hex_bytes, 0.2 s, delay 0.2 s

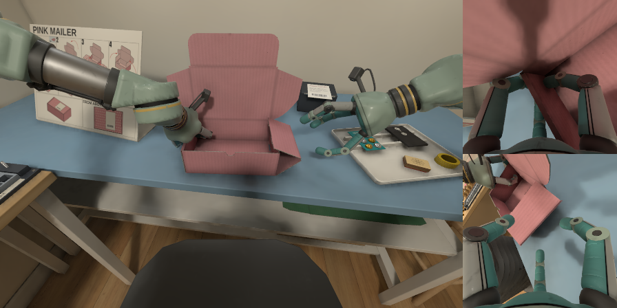R 203 267 384, -77 59 23, 63 75 19, 80, tips 0 -54 147, 39 22 146, -39 23 146. L -113 329 461, 7 75 65, 97 9 -20, 3, tips 0 15 132, 5 -5 133, -5 -4 133. Base. Head 0 41. Camera 357, 0 66 75, 100 0 0

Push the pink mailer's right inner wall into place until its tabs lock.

7F28088717AA8087DC9A28008777937F07FC7F28107EF7F2800800800800800800ECD800800800800800800800800800800800800800800
